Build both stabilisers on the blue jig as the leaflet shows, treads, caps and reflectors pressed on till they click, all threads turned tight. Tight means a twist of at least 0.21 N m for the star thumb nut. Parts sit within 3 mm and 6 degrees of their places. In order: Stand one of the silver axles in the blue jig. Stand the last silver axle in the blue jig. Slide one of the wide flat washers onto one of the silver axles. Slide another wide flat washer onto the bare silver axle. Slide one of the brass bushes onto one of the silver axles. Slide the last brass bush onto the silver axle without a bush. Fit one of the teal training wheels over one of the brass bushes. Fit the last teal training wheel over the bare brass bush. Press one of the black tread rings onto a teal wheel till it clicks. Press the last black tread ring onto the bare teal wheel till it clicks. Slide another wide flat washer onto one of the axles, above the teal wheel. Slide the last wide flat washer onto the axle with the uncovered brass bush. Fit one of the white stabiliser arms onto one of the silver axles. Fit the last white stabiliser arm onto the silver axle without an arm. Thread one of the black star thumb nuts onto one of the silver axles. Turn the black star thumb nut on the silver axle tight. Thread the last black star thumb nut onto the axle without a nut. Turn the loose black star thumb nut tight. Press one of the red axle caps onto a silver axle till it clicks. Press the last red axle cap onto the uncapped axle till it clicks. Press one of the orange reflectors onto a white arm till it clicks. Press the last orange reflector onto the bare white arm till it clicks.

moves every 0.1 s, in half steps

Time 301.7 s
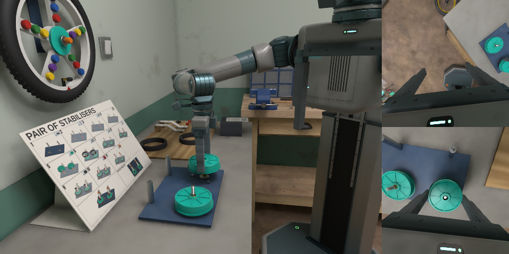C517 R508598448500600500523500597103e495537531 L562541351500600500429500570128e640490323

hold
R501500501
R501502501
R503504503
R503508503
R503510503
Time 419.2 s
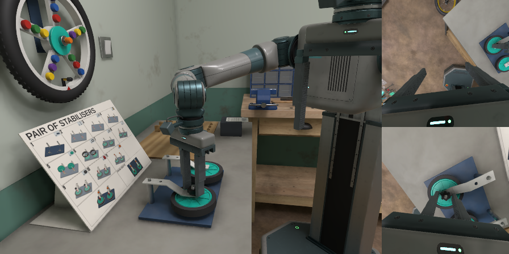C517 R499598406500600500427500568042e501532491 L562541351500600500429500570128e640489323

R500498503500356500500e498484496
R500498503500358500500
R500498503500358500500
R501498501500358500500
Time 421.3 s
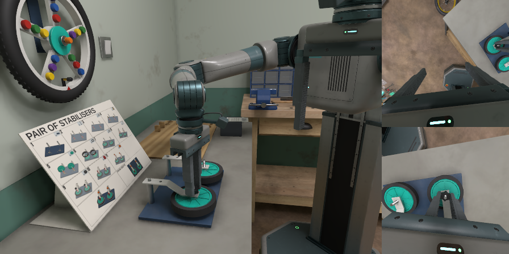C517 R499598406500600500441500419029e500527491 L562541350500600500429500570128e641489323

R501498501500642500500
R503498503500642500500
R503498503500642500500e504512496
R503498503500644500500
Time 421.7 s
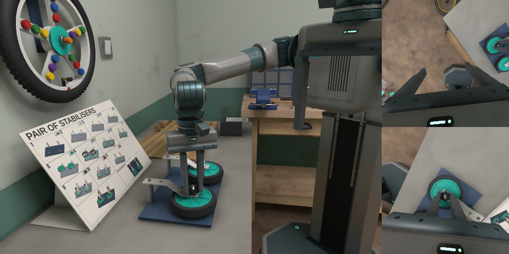C517 R498598406499600500400499491029e500529491 L562541351500600500429500570128e640489323

R503498503500644500500
R503498503500644500500
R503498503499642499500e506520497
R503498503499642499500
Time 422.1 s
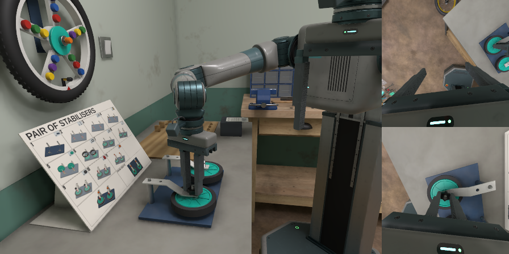C517 R498598406499600500428499569029e501531491 L562541351500600500429500570128e641489323

R503498503499642499500
R503498503499644499500e506518497
R503498503499644499500
R503498503499642499500
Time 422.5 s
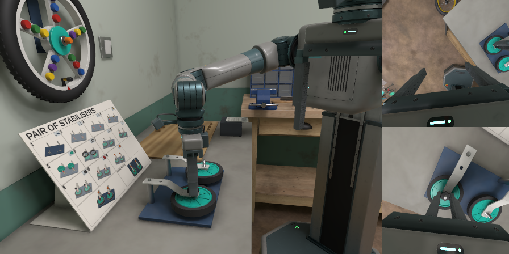C517 R498598406499600501493499600029e501534491 L562541351500600500429500570128e641489323

R504498501499642499500
R504498501499642499500e507520495
R504498501499622499500
R503498500499592499500
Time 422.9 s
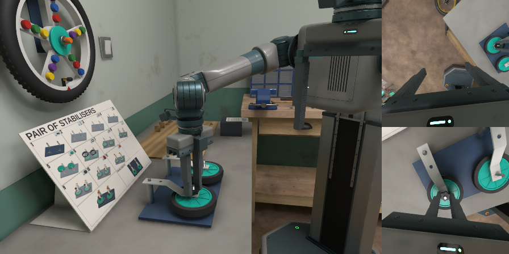C517 R498598406500600501570500572029e502538491 L562541351500600500429500570128e641489323

R503498500499556499500
hold
hold
hold
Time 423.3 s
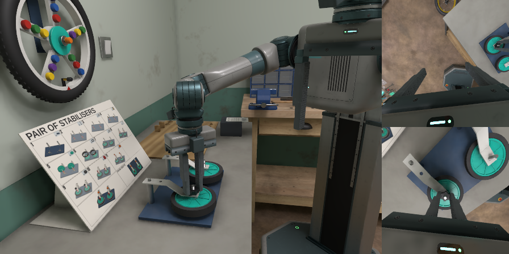C517 R498598406500600501589500545029e503539491 L562541351500600500429500570128e641489323

hold
R503496500499500501513
hold
hold
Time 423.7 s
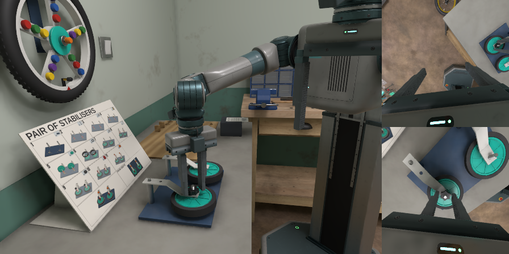C517 R499598406499600500590500544042e503539491 L562541350500600500429500570128e641489323

hold
R500498503499482499500
R500498503499438499500
R500498503500396500500
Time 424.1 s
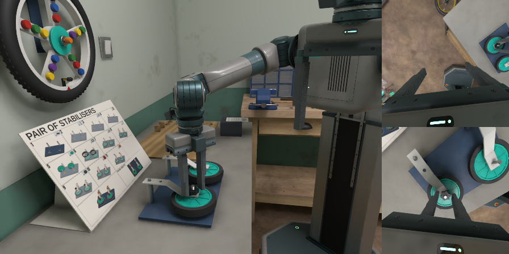C517 R499598406500600500584500555042e503539491 L562541351500600500429500570128e641489323

R502498504500370500500e494476497
R503498503500360500500
R500498503500358500500
R500498503500358500500
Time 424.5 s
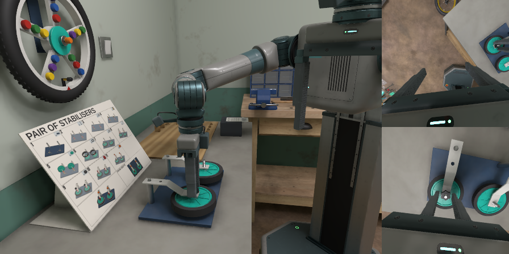C517 R499598406500600500509500600042e501535491 L562541351500600500429500570128e640489323

R500498503500358500500e497480494
R500498503500358500500
R500498503500358500500
R502498504500356500500
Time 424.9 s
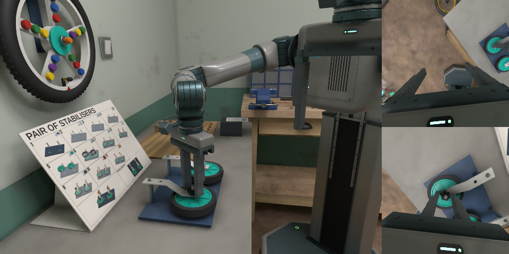C517 R499598406500600500431500573042e501532492 L562541351500600500429500570128e641489323

R503498503500356500500e498484493
R501498501500356500500
R500498503500358500500
R500498503500358500500
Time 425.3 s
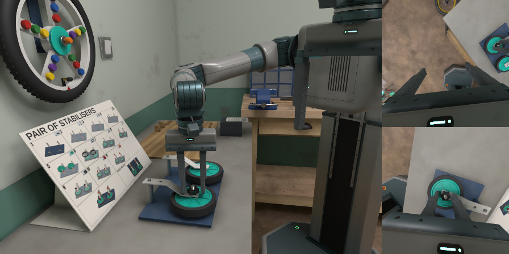C517 R499598406500600500400500496042e500529492 L562541350500600500429500570128e641489323

R500498503500358500500e500486494
R500498503500358500500
R500496503500358500500
R503498503500356500500
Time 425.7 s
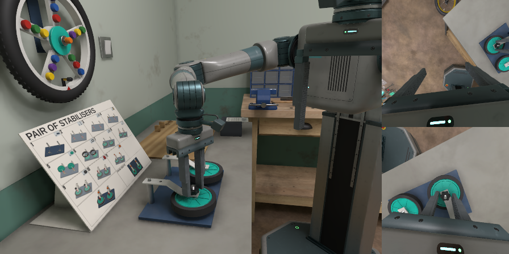C517 R499598406500600500437500423042e500527491 L562541351500600500429500570128e640489323

R501498501500370500500e500486497
R501498501500396500500
R500498503499428501500
hold
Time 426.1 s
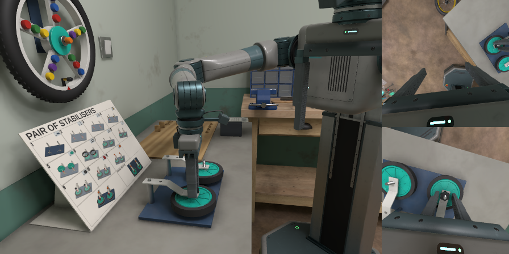C517 R499598406500600501487501401042e500525491 L562541350500600500429500570128e641490323

R500496503500484500460
R500496503500496500460
R501498501500500500460
hold
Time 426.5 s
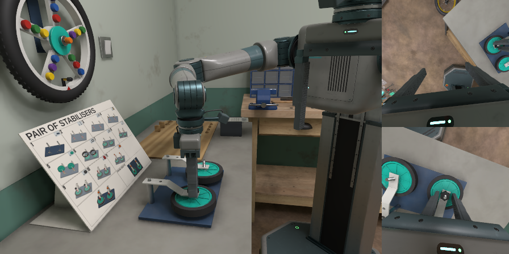C517 R499598406500600500494500400037e500525491 L562541350500600500429500570128e640490323

hold
R500498503499500499490
R500498503499520499490
R500498503500566500490
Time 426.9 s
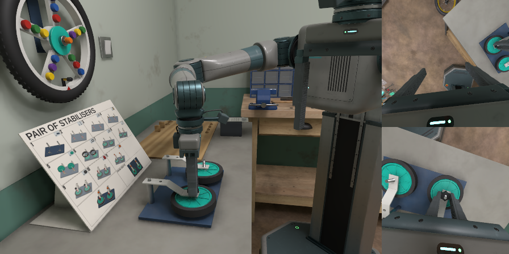C517 R499598406500600500491500400029e499525491 L562541351500600500429500570128e640490323

R500498503500608500500
R500498503500632500500e504510493
R502498504500640500500
R502498504500642500500
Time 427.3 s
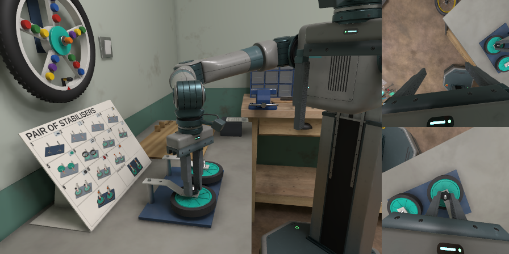C517 R498598406500600500422500437029e500526491 L562541350500600500429500570128e641489323

R503498503500642500500
R503498503500642500500e504512496
R503498503500642500500
R503498503499644499500
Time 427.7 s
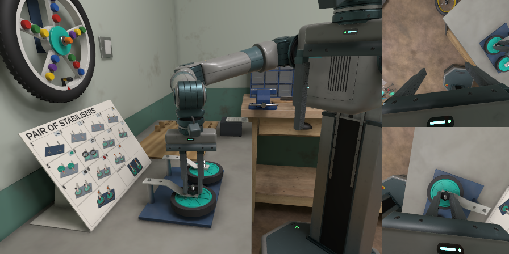C517 R498598406499600500400499506029e500529492 L562541351500600500429500570128e641489323

R503498503499644499500
R503498503499644499500e505516494
R503498503499642499500
R503498503499642499500
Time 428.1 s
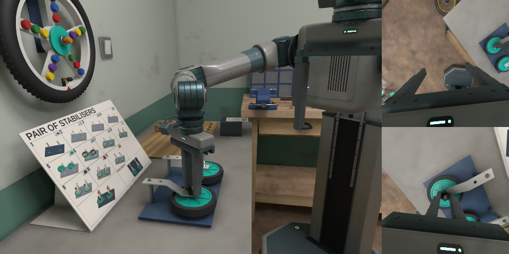C517 R498598406499600500447499585029e501531491 L562541351500600500429500570128e641489323

R503498503499642499500
R504498501499644499500e507520495
R504498501499644499500
R504498501499644499500
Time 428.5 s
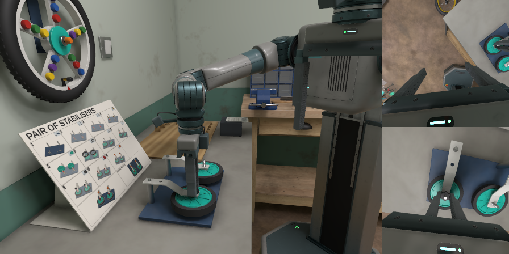C517 R498598406499600501529499596029e501535491 L562541351500600500429500570128e641489323

R503498500497642500500e507520495
R503498500497628500500
R503498500497602500500
R503498500499568499500
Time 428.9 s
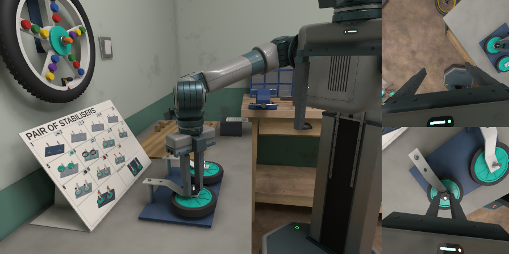C517 R499598406499600501581500558029e502538491 L562541351500600500429500570128e641489323

R501498501499536499500
hold
hold
hold
hold
